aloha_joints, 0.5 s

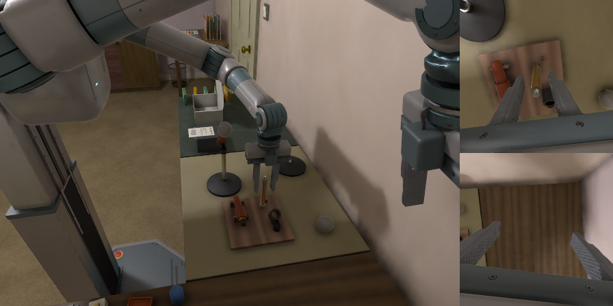R joints 110 -7 100 97 -92 -75 103, 601 -576 1231, 27 -10 -96, -24 -97 3, 128. L joints 65 2 -92 79 -114 83 166, 558 -99 887, 0 0 -100, 100 -5 0, 44. Torso joints 870. Base. Camera 320 -722 1494, 16 80 -58, 98 -20 0
[1.137, 0.038, -1.605, 1.380, -1.996, 1.443, 2.895, 0.34, 1.913, -0.127, 1.739, 1.700, -1.613, -1.305, 1.803, 1.00, 0.870, 0.000, 0.000, 0.000]

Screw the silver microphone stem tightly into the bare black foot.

[1.139, 0.038, -1.603, 1.382, -1.992, 1.447, 2.894, 0.00, 1.913, -0.127, 1.739, 1.700, -1.613, -1.305, 1.803, 1.00, 0.871, 0.000, 0.000, 0.000]
